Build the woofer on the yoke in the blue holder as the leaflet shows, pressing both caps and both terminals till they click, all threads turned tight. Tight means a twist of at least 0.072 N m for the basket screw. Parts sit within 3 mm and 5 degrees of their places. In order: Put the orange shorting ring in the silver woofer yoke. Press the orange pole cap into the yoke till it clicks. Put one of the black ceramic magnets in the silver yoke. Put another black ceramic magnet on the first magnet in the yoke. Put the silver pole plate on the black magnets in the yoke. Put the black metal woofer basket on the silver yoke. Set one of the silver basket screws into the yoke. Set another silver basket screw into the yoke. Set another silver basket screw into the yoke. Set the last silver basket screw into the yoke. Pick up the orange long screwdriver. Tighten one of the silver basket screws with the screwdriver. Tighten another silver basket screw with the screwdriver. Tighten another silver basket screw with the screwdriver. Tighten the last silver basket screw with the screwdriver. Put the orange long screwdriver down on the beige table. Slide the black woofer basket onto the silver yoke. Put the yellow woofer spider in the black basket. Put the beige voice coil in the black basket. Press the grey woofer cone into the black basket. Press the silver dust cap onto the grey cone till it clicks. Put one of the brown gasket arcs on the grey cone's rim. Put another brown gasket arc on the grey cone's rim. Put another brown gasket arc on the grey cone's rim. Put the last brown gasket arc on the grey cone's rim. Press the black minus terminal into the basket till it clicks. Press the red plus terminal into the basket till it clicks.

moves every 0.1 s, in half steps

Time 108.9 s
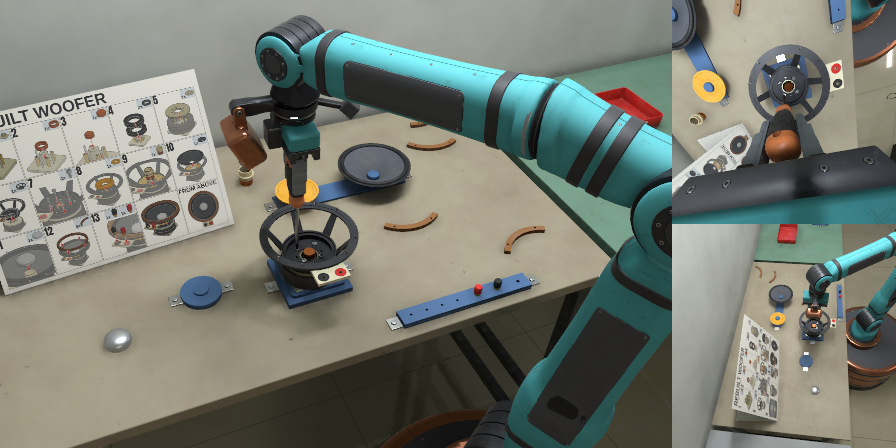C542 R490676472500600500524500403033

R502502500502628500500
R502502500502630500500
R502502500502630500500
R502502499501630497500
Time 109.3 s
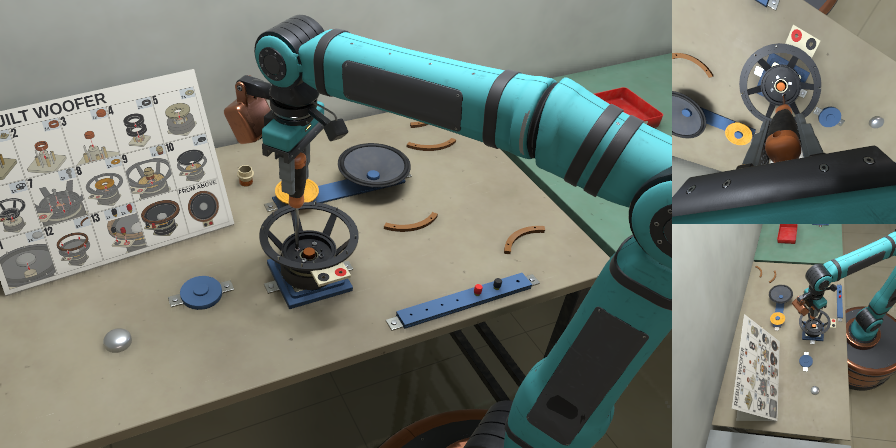C542 R490676473501600500445501417033

R503502501502630499500
R503502500500630500500
R503502499500628500500
R503502499501628498500
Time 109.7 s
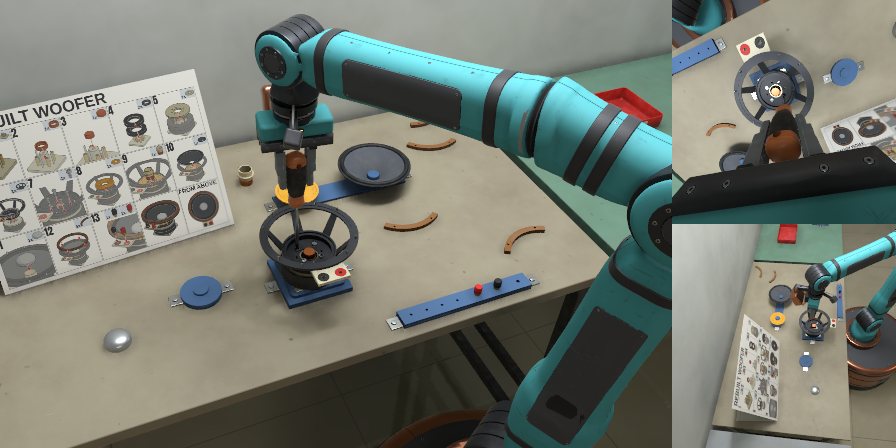C542 R491676473501600500401501484033

R502502498500630498500
R504502498500630500500
R504502499500630500500
R504502498500630500500
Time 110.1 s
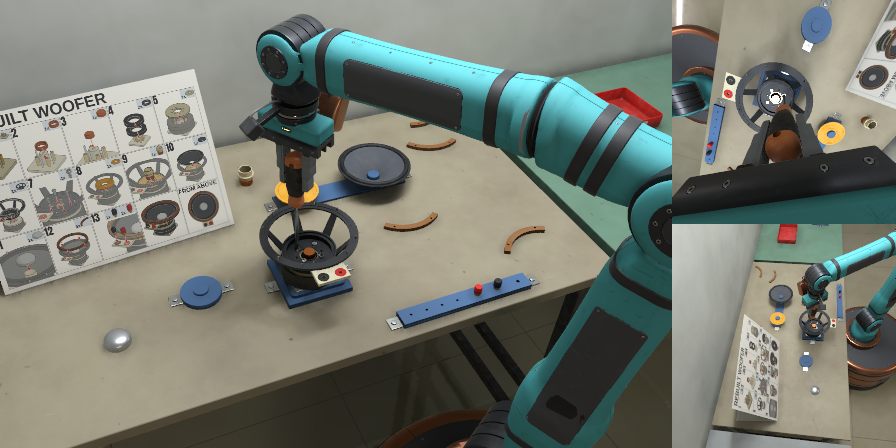C542 R491676473500600499421501561033

R503502498499630498500
R503502497500630500500
R502502496500628500500
R501502496500624500500
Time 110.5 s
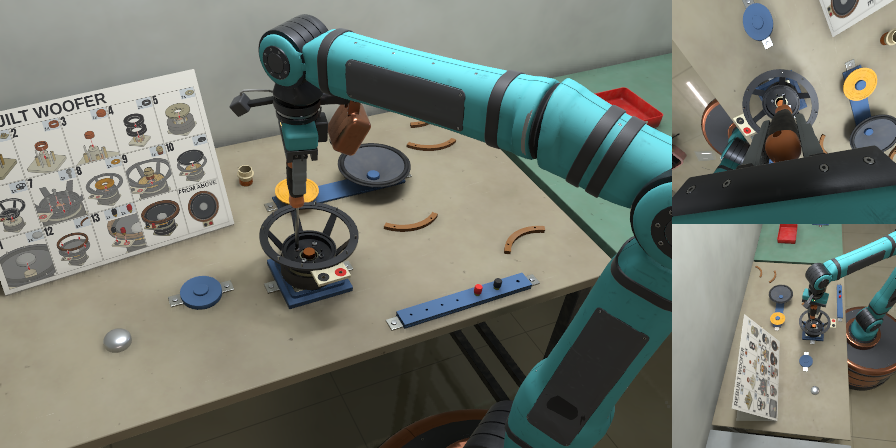C542 R491676473500600499492501600033

R502496498498588500500
R502490498498540500500
R502490500500472500500
R500492500500418500500
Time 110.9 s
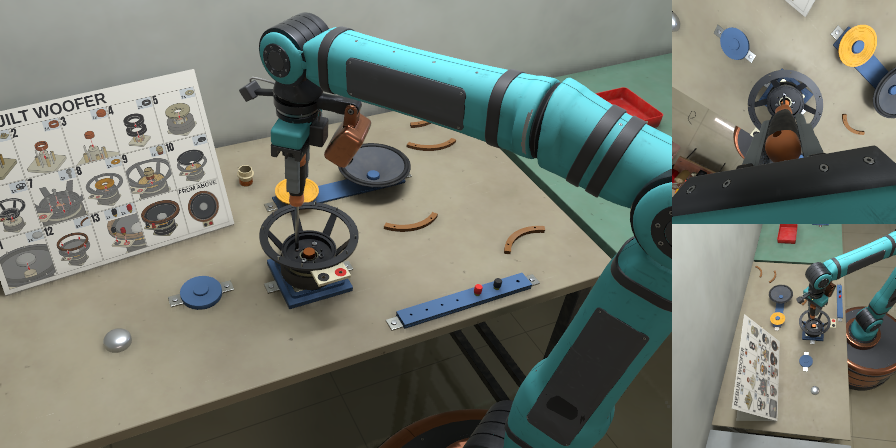C542 R491675473500600499522501597033

R500496500500384500500
R500496500500374500500
R500496500502372500500
R500498500502374501500
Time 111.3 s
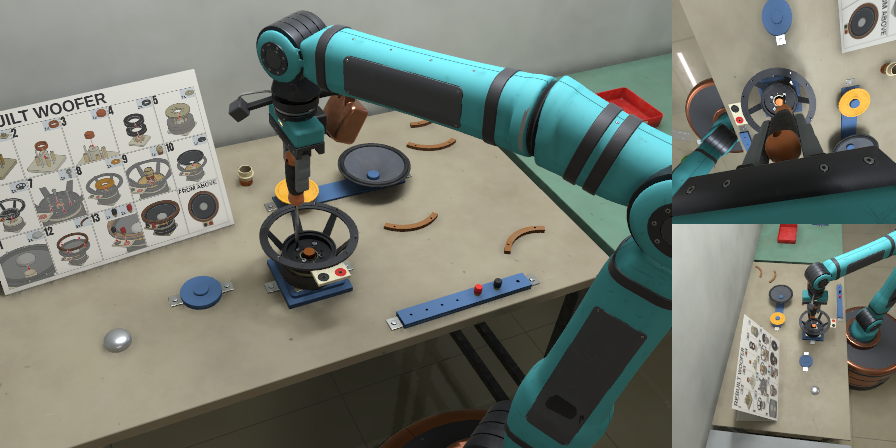C542 R491675473501600499448502585033

R501498498500374500500
R500498497500374500500
R500496497500372500500
R499496498501372502500
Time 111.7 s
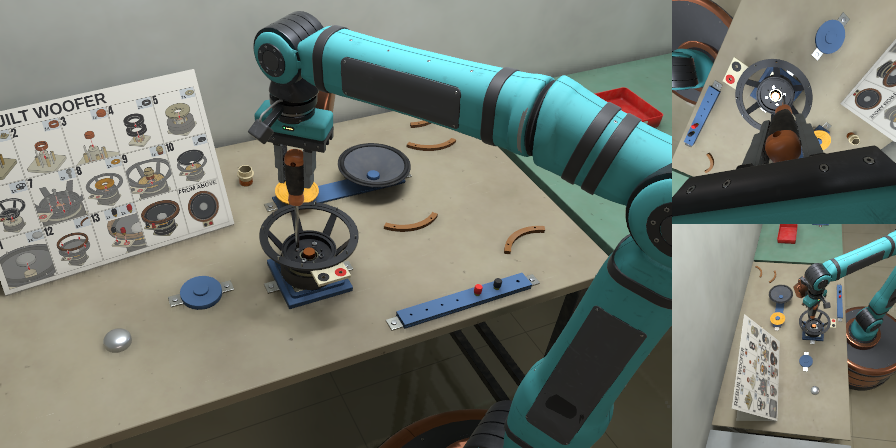C542 R491675473502600500402502520033

R500498498500372502500
R500498498500374502500
R501498496500374500500
R502496496500372500500
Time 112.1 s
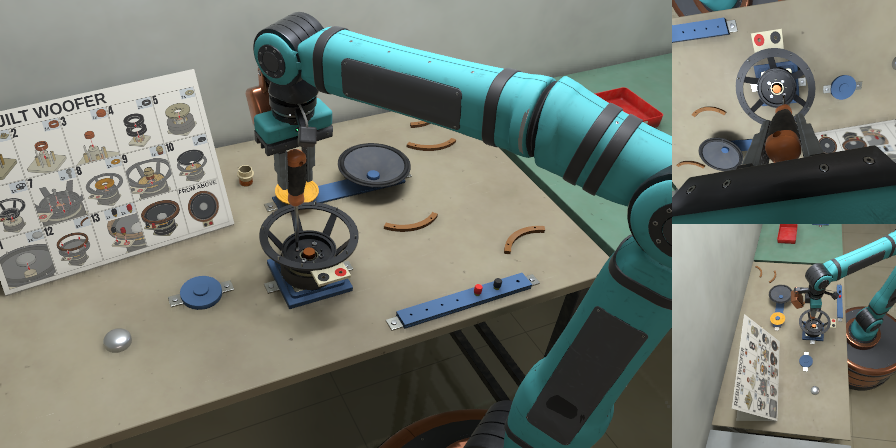C542 R490675473501600501419501442033

R501498496500372500500
R502498496500372500500
R502498496500374500500
R503496497498372501500
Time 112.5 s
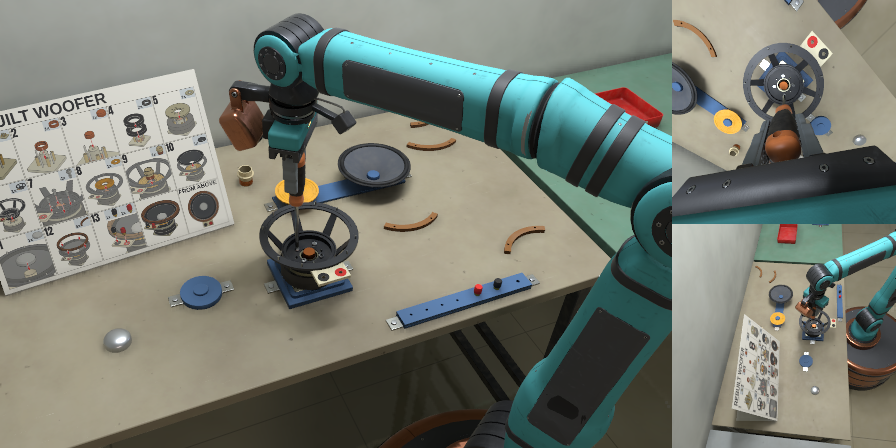C542 R490675472500600502488502401033

R504496498498372500500
R502498498500372500500
R503498497500374500500
R504498497500374500500
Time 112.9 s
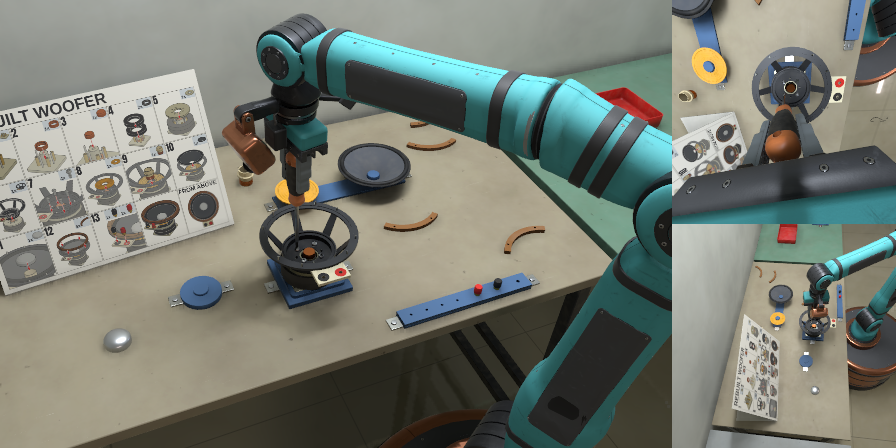C542 R491675472499600501565501424033

R504496498500376500500
R503502498500410500500
R502508499500454500500
R502510499
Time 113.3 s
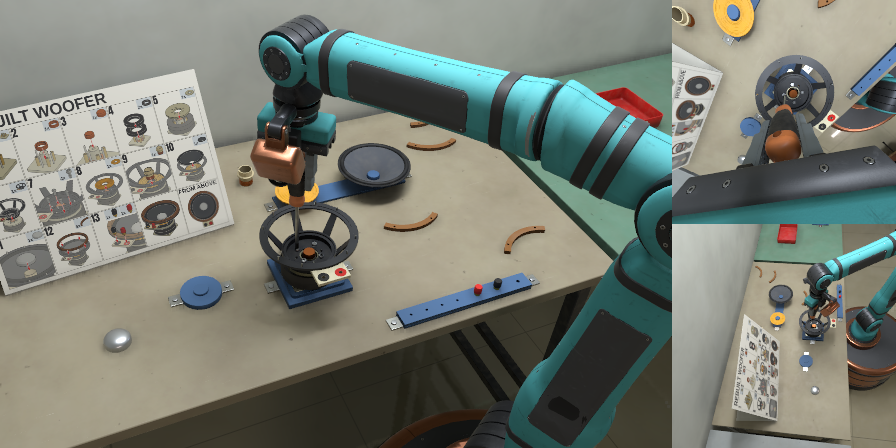C542 R491676472499600500596501473033

hold
hold
R500502500500546500500
R500502500499592498500
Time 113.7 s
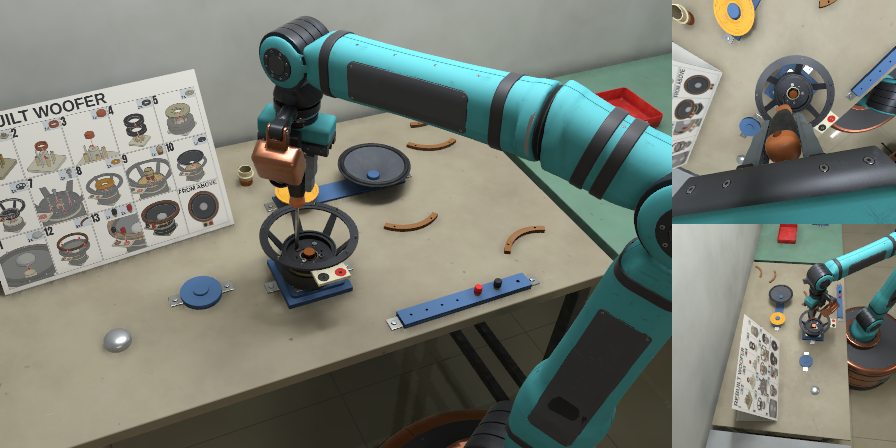C542 R491676472499600500595501467033

R500502500502622499500
R502502499502628499500
R502502499502628499500
R501502498501630498500
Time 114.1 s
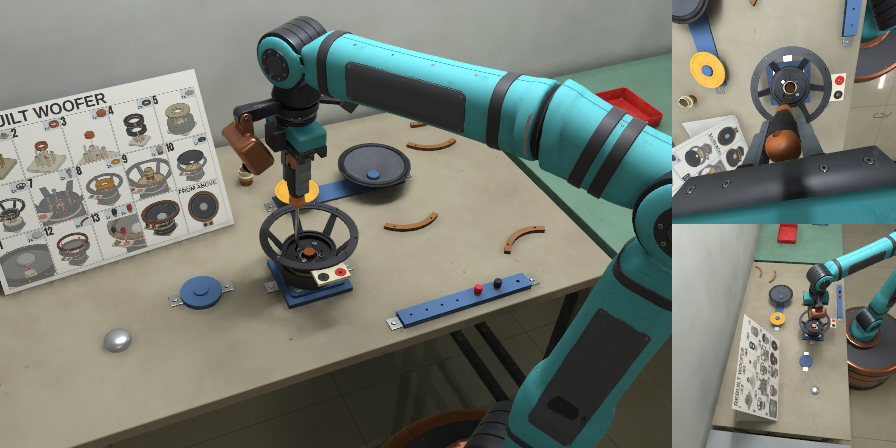C542 R491676472499600501552501415033

R501502498501630498500
R500502498500630498500
R502502500500628500500
R502502500500628500500
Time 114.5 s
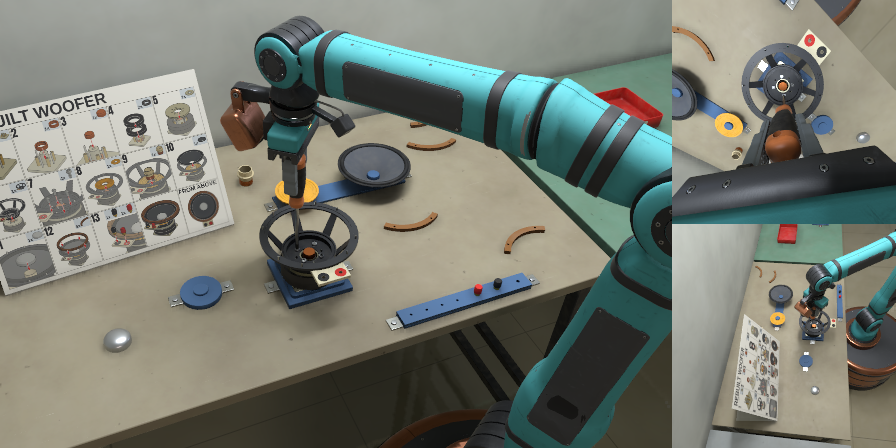C542 R490676473500600501463501407033

R502502499500630500500
R502502499499630498500
R501502499499630499500
R501502498501630498500
